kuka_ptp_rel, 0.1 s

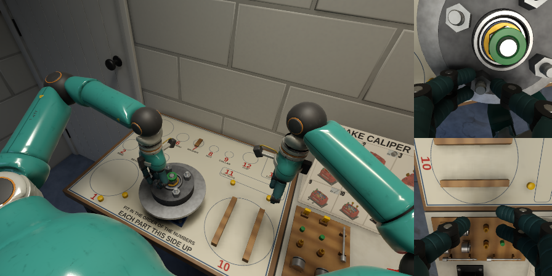R joints 114 88 -58 117 114 -105 59, 420 -265 212, -1 0 -100, 100 3 -1, 28, tips 0 -23 145, 12 22 147, -12 22 146. L joints 123 57 -71 128 -73 90 -10, 354 70 132, 0 0 -100, -32 -95 0, 16, tips 0 16 145, 12 -16 147, -12 -17 147. Torso joints 376. Base. Camera 21 -227 710, 68 28 -67, 42 -91 5

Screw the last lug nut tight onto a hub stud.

R: PTP_REL {A1 -0.13, A2 -0.01, A3 -0.06, A4 0.05, A5 -0.07, A6 0.11, A7 -0.01}
L: PTP_REL {A1 0.69, A2 0.18, A3 -1.24, A4 -0.09, A5 0.09, A6 -0.92, A7 11.59}
L: GRIP(12.4)
L: SET_thumb({thumb_x 0.0, thumb_y -1.6, thumb_z -1.4})
L: SET_middle({middle_x 0.0, middle_y 0.5, middle_z -1.2})
